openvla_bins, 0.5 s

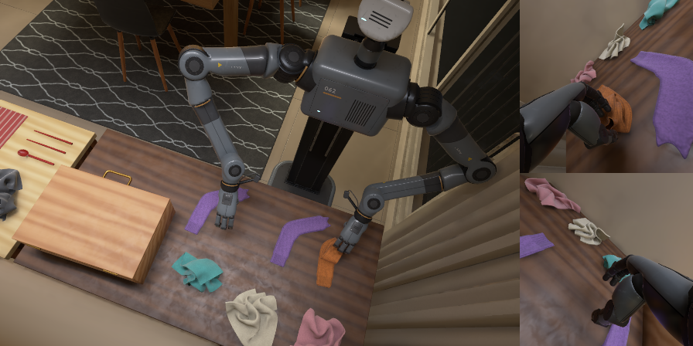R -111 161 1210, -9 47 88, -19 86 -48, 60, tips 17 8 123, 27 85 125, 6 85 124, -16 85 121. L 315 261 1264, -11 50 86, 48 -73 49, 36, tips 17 -21 124, 26 -73 125, 6 -73 125, -15 -74 121. Base. Camera 2074, 8 -45 -89

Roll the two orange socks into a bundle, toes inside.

128 128 128 128 128 128 161 128 128 128 128 128 128 128 128 128 128 128 128 129 124 118 134 129 124 96 128 128 128 128 128 128 128 128 128 128 128 128 128 128 128
